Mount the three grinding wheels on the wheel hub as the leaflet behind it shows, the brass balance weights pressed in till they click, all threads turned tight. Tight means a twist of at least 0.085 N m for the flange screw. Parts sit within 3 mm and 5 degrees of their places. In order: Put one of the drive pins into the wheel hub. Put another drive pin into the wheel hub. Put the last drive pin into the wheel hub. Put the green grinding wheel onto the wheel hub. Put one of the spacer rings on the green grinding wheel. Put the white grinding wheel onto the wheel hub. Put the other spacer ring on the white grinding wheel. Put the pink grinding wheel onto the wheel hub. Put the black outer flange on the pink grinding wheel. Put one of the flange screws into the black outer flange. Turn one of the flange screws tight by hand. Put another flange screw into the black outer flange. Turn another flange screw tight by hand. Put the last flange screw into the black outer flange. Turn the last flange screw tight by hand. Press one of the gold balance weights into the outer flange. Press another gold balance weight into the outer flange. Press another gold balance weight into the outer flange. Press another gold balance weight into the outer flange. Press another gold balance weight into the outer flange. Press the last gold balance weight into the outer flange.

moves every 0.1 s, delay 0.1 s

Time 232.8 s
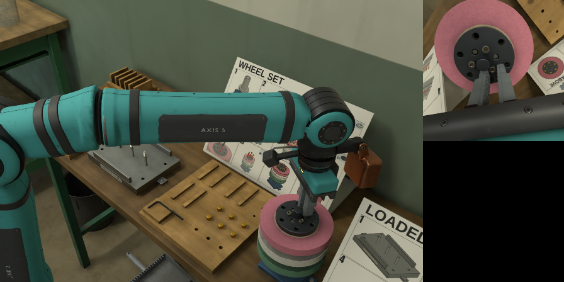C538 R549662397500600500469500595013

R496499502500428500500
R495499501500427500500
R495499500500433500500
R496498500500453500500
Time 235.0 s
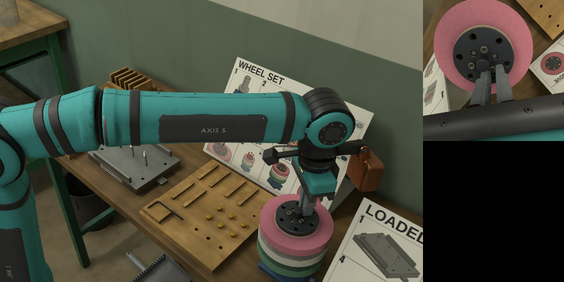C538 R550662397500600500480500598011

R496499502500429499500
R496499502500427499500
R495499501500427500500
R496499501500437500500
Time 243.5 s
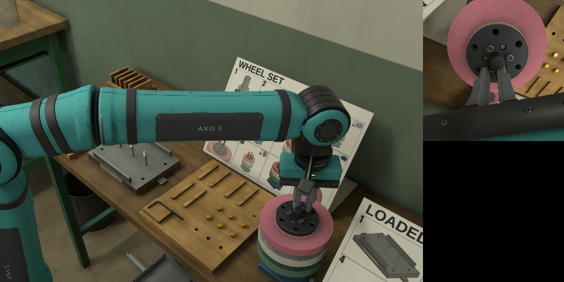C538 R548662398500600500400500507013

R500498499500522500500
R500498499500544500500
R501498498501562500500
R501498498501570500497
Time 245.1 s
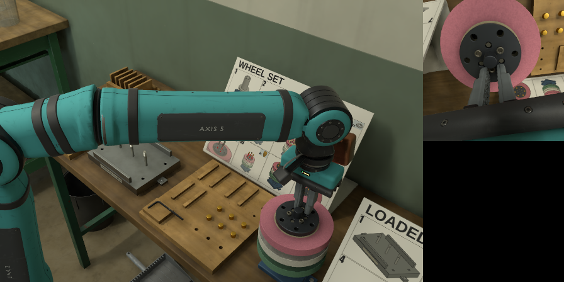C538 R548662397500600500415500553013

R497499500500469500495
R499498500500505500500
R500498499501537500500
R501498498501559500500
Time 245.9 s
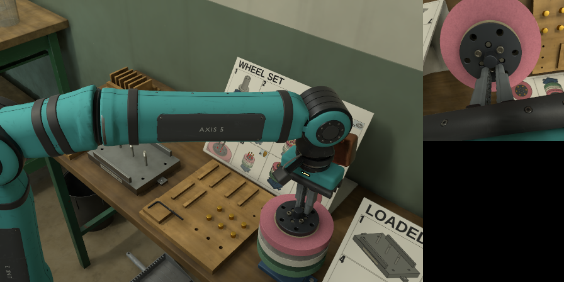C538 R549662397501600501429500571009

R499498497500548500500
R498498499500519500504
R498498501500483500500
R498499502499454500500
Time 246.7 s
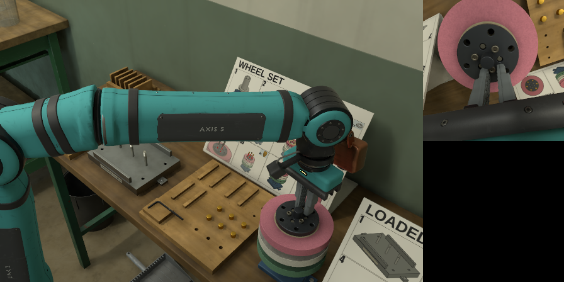C538 R549662397501600500430500572013

R496499501500441500500
R497499500500463500495
R499499500500498500500
R500498499501531500500
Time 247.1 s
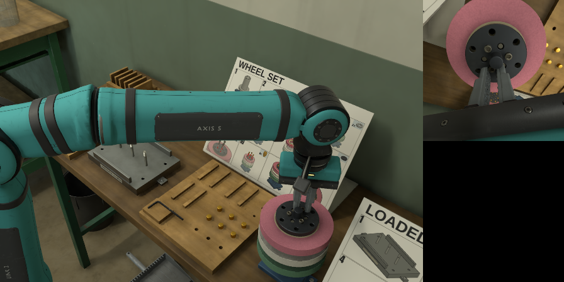C538 R548662398501600500401501511009

R501498499501556500500
R501498498501569500497
R501498497500573500500
R501498496500574500500
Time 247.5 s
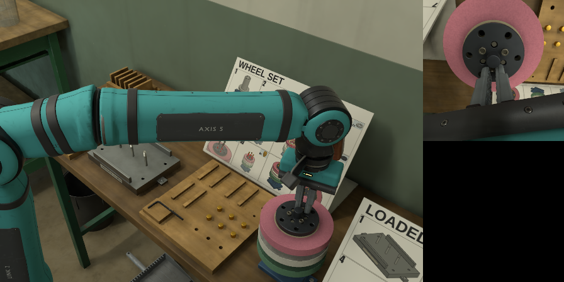C538 R549662398500600500410500543009

R500498496500570500500
R499498497500551500500
R499498498500526500504
R498498500500489500500
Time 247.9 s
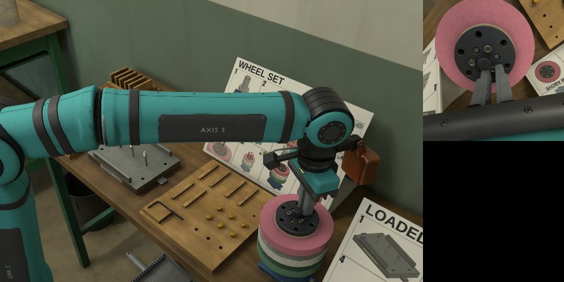C538 R549662397500600500474500597009

R498499502500459500500
R497499503500438500500
R496499503500430500500
R496499502500427500500
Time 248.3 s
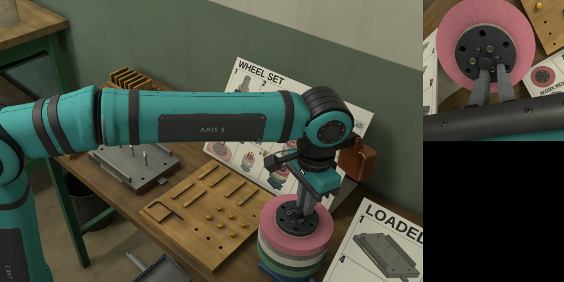C538 R549662397500600500449500586013

R495499501500427499500
R496499501500437499500
R496498500500458500500
R498498500500489500495
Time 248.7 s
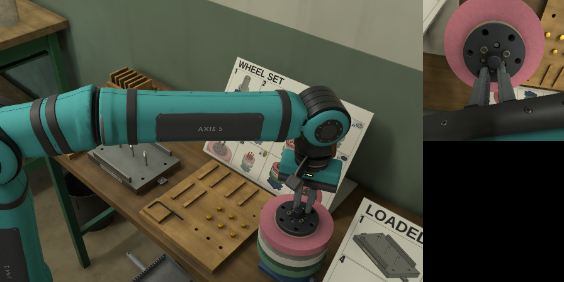C538 R548662398501600500403501525013

R500498499500525500500
R502499498500551500500
R501499498500567500500
R501499497501572500500
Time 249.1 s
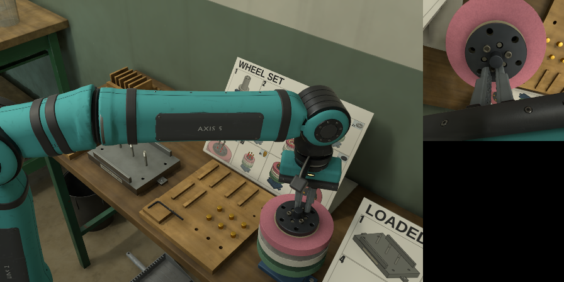C538 R548662398501600500405501531009

R501499496501574500500
R500498496501573500500
R499498497500556501500
R499498498500533500504
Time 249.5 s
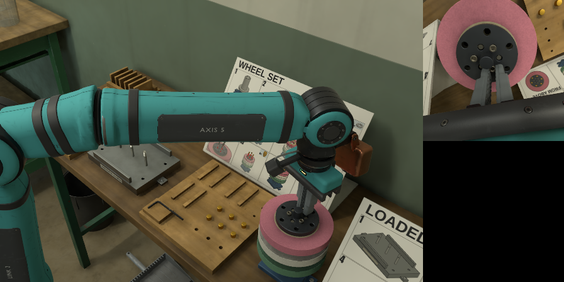C538 R549662397501600501455499589009

R498498500499496500500
R498499501499464500500
R497500502499441500500
R497499503500431500500
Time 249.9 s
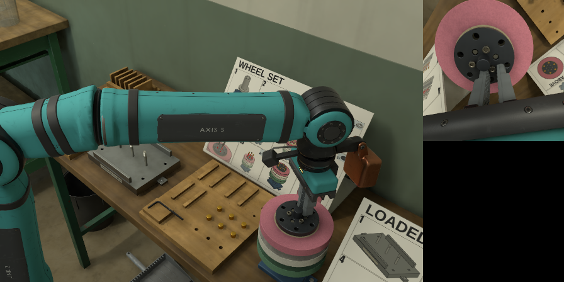C538 R549662397500600500468500595013

R496499502500428500500
R495498502500427500500
R495499501500434500500
R496498500500454500500
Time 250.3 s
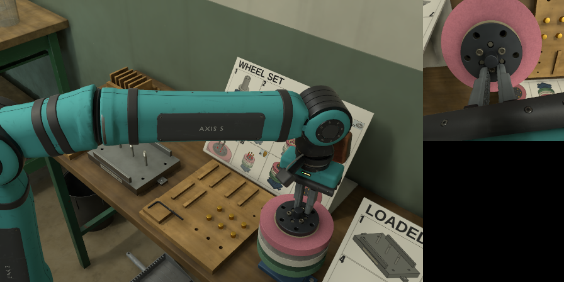C538 R548662398500600500411500546013

R498498499500482500495
R500498499500518500500
R501499499501547500500
R501499498501565500500
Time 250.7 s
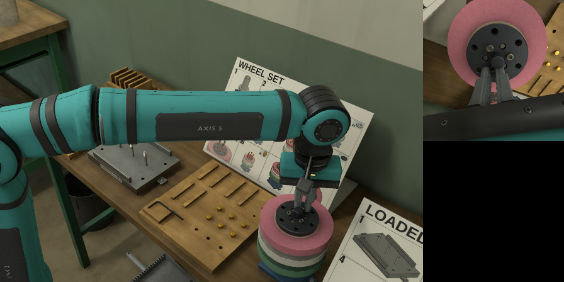C538 R548662398500600500401500514009

R501499497501572500500
R501499497500574500500
R500499496500574500500
R499498497500560500500
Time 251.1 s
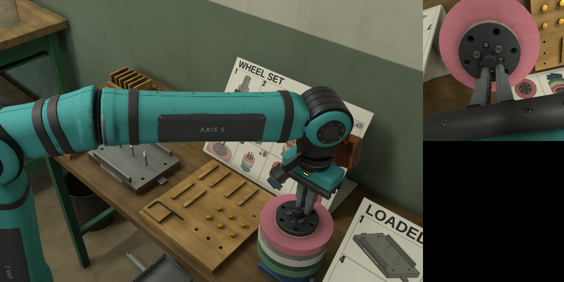C538 R549662397500600501436500576009

R499498498500538500500
hold
hold
hold
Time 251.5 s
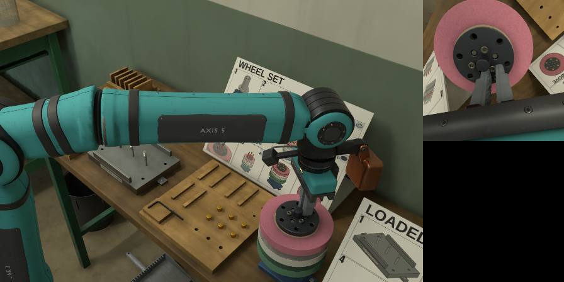C538 R549662396501600501482499598009

hold
R498498501500478500504
R497498502500455500500
R496499503500436500500
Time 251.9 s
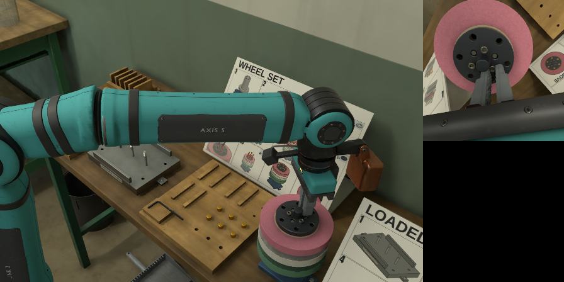C538 R549662397501600500480500598013

R496499502500429500500
R496499502500427500500
R496499501500427500500
R496499501500437500500
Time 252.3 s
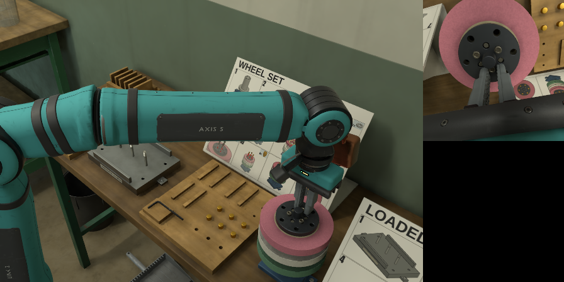C538 R549662398500600500420500560013

R497499500500458500500
R498498499500489500495
R500498499500525500500
R501498498500552500500
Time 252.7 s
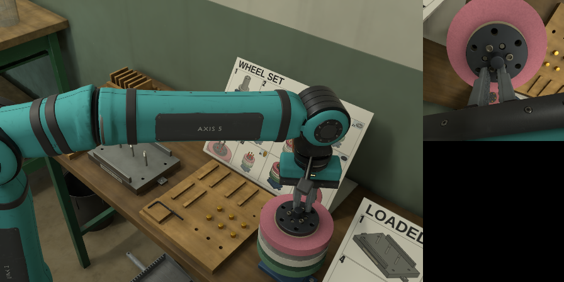C538 R548662398500600500400500509013

R501498498500567500500
R501498497500572500500
R501498497500574500497
R500498496500573500500
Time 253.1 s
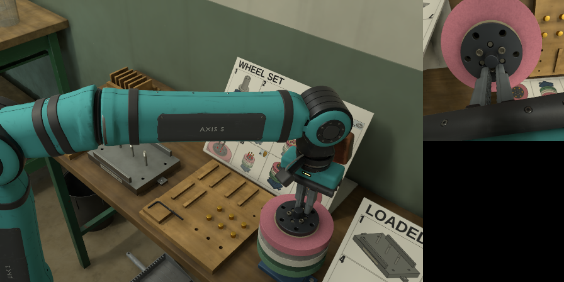C538 R549662397500600500424500565009

R499498497500556500500
R499498498500532500504
R498498500500495500500
R497498501500464500500
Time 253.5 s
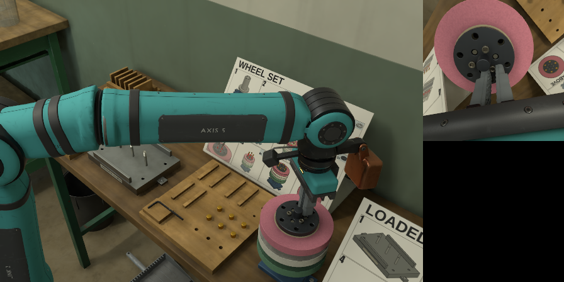C538 R549662396500600501480499598010

R497499503499441499500
R497499503499431499500
R496499503500427499500
R496499501500427500500
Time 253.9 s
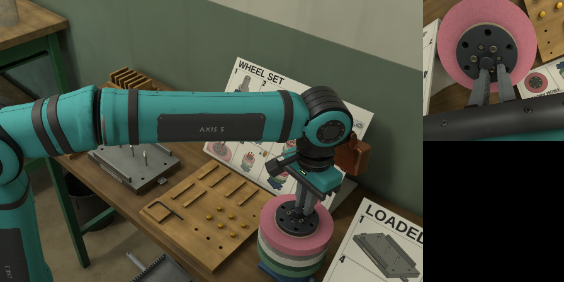C538 R549662397501600500436500577013

R496499500500433500500
R496498500500454500500
R498498500500482500495
R499498499500518500500
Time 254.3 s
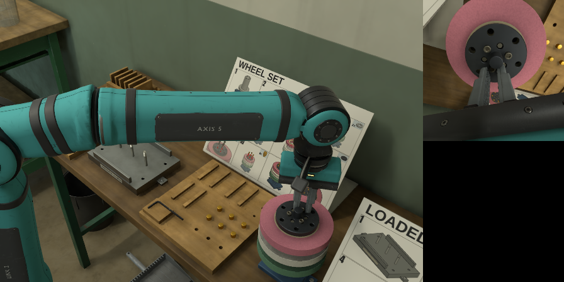C538 R548662398501600500401501514013

R501499499500547500500
R501499498500565500500
R501499497501572500500
R501499496501574500497
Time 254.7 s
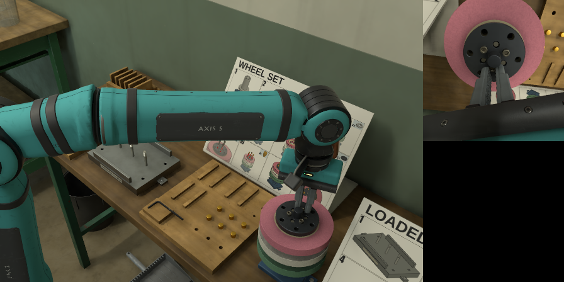C538 R549662398501600500411501545009

R500499496501574500500
R499499496500560501500
R499498498500538501505
R498498499499503500504
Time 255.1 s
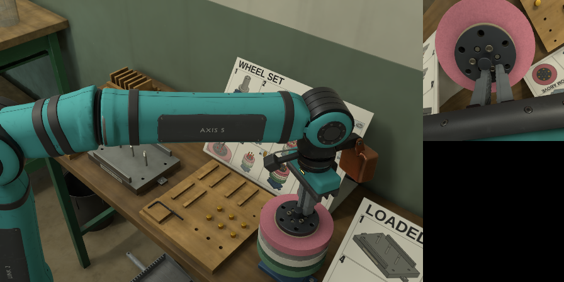C538 R549662397501600501469499595009

R498499501499470500500
R497499502499445500500
R497499503500432500500
R496499503500428500500
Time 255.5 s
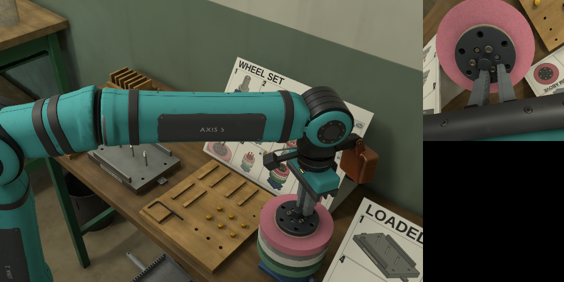C538 R549662397500600500456500590013

R496499502500427500500
R495499501500431500500
R496498500500449500500
R497498500500475500495
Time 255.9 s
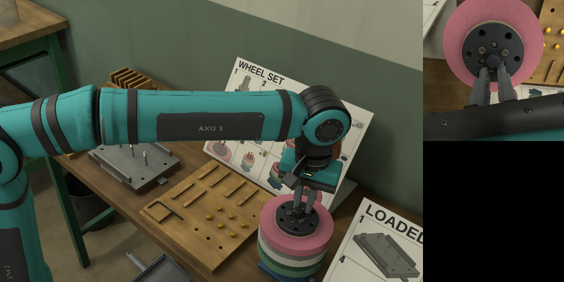C538 R548662398500600500405500531013

R499498499501511500500
R501499499501542500500
R501498498501562500500
R501499497500571500497
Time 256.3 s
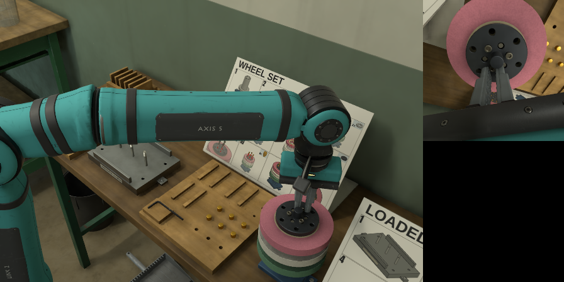C538 R548662398500600500403500524009

R501498497500574500500
R500498496500574500500
R500498496500564500500
R499498497500543500500
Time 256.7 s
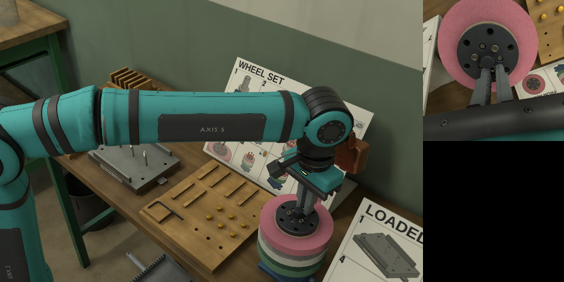C538 R549662397500600500449500586009

R498498499500512500504
R497498501500476500500
R497499502499449500500
R497499503499434500500
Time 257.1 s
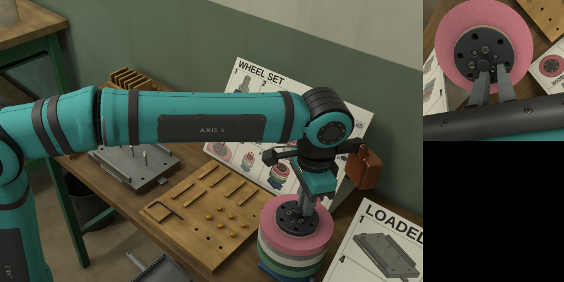C538 R549662397501600501474500597013

R497499503500429500500
R496499502500427500500
R495499501500428500500
R496499500500445500500
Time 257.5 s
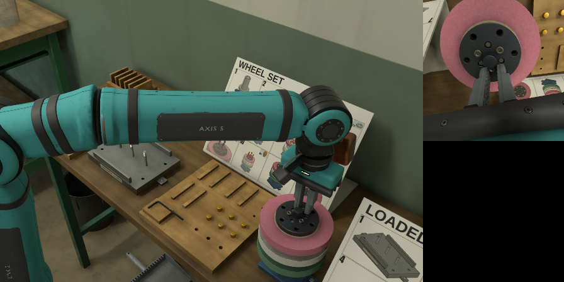C538 R549662398500600500415500553013

R497498500500468500495
R499498499500505500500
R500498499500537500500
R501498498501559500500
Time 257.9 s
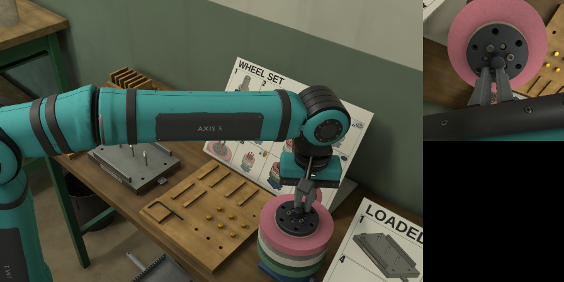C538 R548662398500600500401500510009

R501498498501570500497
R501498497501573500500
R500498496500575500500
R500498496500568500500
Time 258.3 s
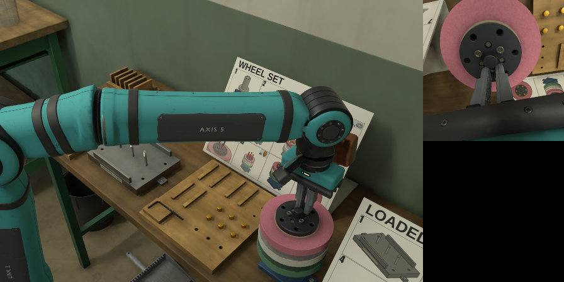C538 R549662397500600501429500571009

R499498497500548500500
R498498499500519500504
R497498500499482500500
R497498502499454500500
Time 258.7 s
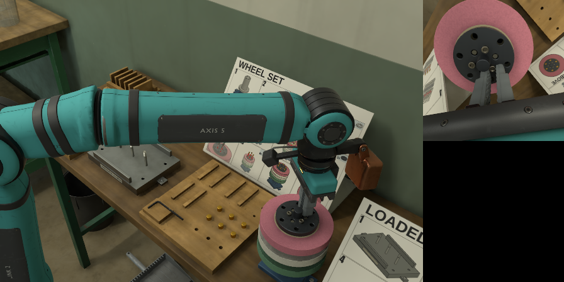C538 R549662396501600501481499598013

R497498502499436500500
R497498502500429500500
R496497501500426500500
R496498501500432500500
